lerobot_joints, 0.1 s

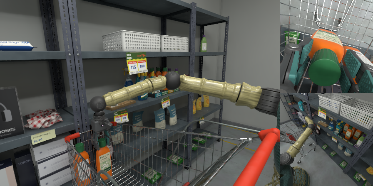R joints 106 41 60 63 -70 -79 -101, 935 -437 259, 0 0 -100, 89 46 0, 55. Torso joints 519. Base. Camera 882 397 709, -20 -96 -21, -98 21 -4
{"j1.pos": 106.0, "j2.pos": 41.1, "j3.pos": 59.9, "j4.pos": 62.9, "j5.pos": -70.3, "j6.pos": -79.0, "j7.pos": -100.9, "grip.pos": 49, "t1.pos": 518.8, "forward.pos": 0.0, "left.pos": 0.0, "turn_left.pos": 0.0}

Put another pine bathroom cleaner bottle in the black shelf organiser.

{"j1.pos": 106.6, "j2.pos": 41.0, "j3.pos": 59.8, "j4.pos": 62.9, "j5.pos": -70.0, "j6.pos": -79.5, "j7.pos": -101.0, "grip.pos": 49, "t1.pos": 518.9, "forward.pos": 0.1, "left.pos": 0.0, "turn_left.pos": 0.0}
